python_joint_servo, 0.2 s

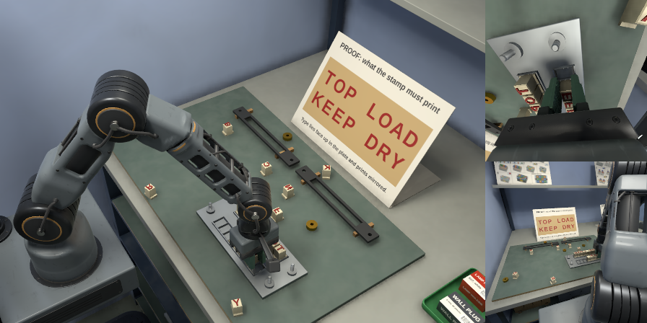R joints 31 29 113 0 37 59, 417 -218 52, 0 -1 -100, -100 0 0, 19. Torso joints 504. Base. Camera -12 -851 1070, 39 62 -69, 84 -54 0
arm.servo_j([0.545, 0.506, 1.979, -0.008, 0.650, 1.035])
arm.gripper.move(0.019)
torso.move(0.504)
base.move(0.000, 0.000, 0.000)

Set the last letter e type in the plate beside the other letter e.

arm.servo_j([0.544, 0.509, 1.980, -0.011, 0.646, 1.039])
arm.gripper.move(0.030)
